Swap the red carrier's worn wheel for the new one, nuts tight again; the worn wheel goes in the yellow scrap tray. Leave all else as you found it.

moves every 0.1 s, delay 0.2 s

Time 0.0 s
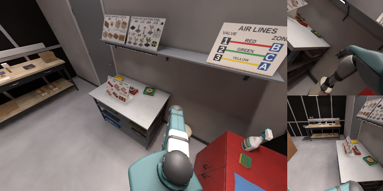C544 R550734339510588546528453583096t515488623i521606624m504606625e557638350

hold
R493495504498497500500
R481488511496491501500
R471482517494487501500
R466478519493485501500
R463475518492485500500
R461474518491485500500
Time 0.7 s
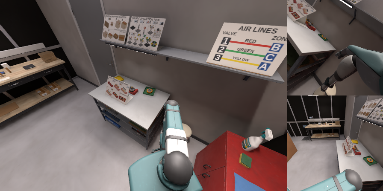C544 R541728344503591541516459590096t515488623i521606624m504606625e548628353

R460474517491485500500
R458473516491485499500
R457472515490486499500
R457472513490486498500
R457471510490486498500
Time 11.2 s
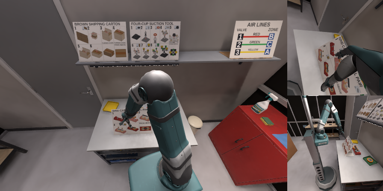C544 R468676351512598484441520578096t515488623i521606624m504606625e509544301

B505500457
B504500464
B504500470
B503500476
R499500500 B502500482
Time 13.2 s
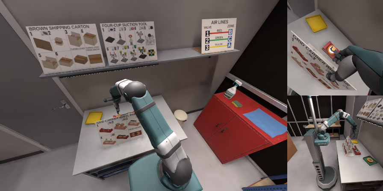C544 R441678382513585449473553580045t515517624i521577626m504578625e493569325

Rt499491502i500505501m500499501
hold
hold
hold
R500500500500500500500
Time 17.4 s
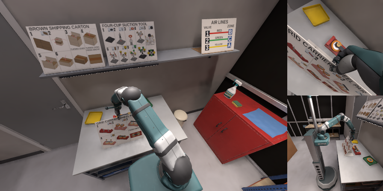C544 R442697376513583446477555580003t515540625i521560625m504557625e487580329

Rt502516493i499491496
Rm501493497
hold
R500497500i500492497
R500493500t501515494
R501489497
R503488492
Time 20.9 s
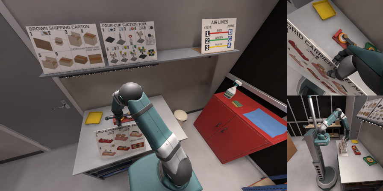C544 R448696351512583446477555580029t515525625i521569625m505569626e489566319

R496470516
R497475513
R498485508
hold
hold
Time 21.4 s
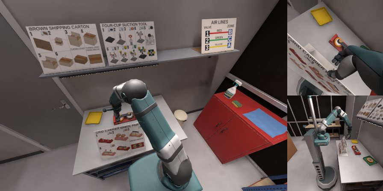C544 R446681359512583446477555580030t515525625i521570625m505569626e493561317

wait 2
R500500500
Rt515507500i501511501m499505501
Rt539524492i502535497m499521505
Rt550544477i504555486m499550499
Rt536558461i505559473m500566485
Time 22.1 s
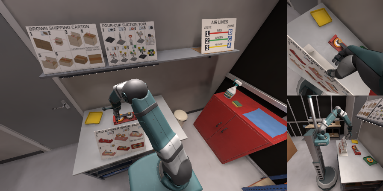C544 R446680360512583446477555580031t523528625i521576626m504572626e493561317

Rt504560455i503537478m501559474
Rt488540469
Rt490517487i501506494m501511491
Rt494502501i501499501m500496503
Rt496492510i502490509m500449521
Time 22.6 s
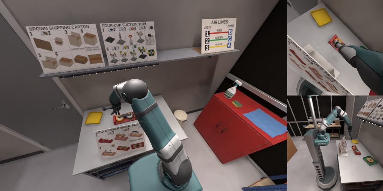C544 R446680360512583446477555580028t561601575i526639602m504649606e493561317

Rt488485516i502476518m500403499
Rt479480516i502479515m501404458
Rt479484510i501480511m502442442
Rt485490506m501484460
Rt494497500i500494503
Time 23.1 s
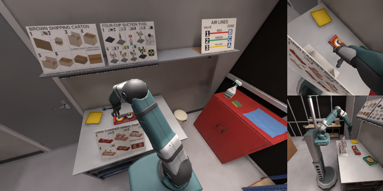C544 R446680360512583446477555580000t548588591i529621616m504555608e493561317

Rt499497501m500500493
R501499502t500498500m500501495
R508494513502500501500t500498500
R515488526504499503500
R521483535505498503500
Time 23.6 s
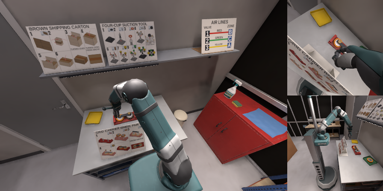C544 R446679361512583446477555580000t533578595i529610621m506540565e493561317

R524481540506498503500
R524480542507498503500
R524481542507497502500
R524481542507497501500
R524481542507497501500
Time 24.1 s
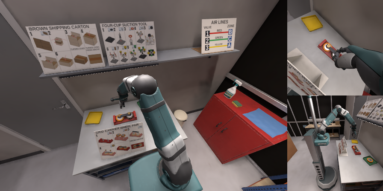C544 R456671379509589455472546584000t533578595i529610621m505540564e502558320

R524481542508497501500
R523482540508496500500
R520485534506497500500
R516488526505498500500
R510493515
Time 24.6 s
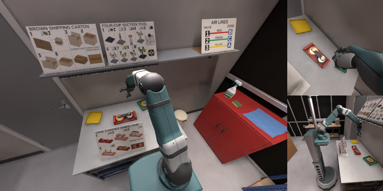C544 R470660404511595469465533588000t533578595i529610621m505540564e509559325

R504497505501499500500
hold
hold
R500502500
R500505500e500504500
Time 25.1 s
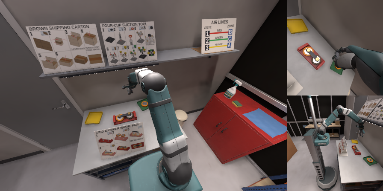C544 R473657410511595473464530588000t533578595i529610621m505540564e511560327

R500509500e500509500
R500513500e500514499
R500517500e500518499
R500522500e500521500
R500526500e500522501
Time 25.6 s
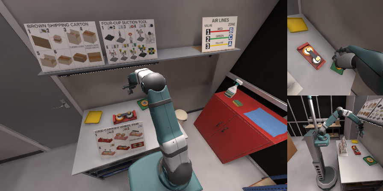C544 R473658410511596473464530588000t533578595i529610621m505540564e511559327

R500525500e500522501
R500523500e500521500
R500521500e500520500
R501519500e500519500
R501518500e501519499
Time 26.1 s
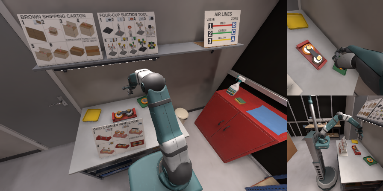C544 R473659410511595473464530588000t533578595i529610621m505540564e511559327

R500519500e500520499
R500521500e500521500
R500520500e500520500
R500519500e500519499
R500520500e500520500
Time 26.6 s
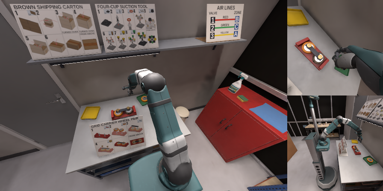C544 R473659410511595473464530588000t533578595i529610621m505540564e511559327

R500520500e500520500
R500518500e500519499
R500519500e500520499
R500521500e500521500
R500521500e500520500
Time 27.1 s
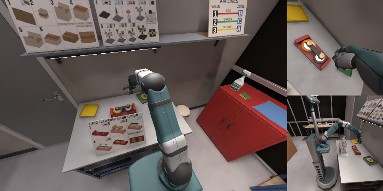C544 R473659410511596473464530588000t533578595i529610621m506540564e511559327

R500520500e500519500
R501519500e500519500
R501519500e500519500
R500519500e500519500
R500519500e500519500
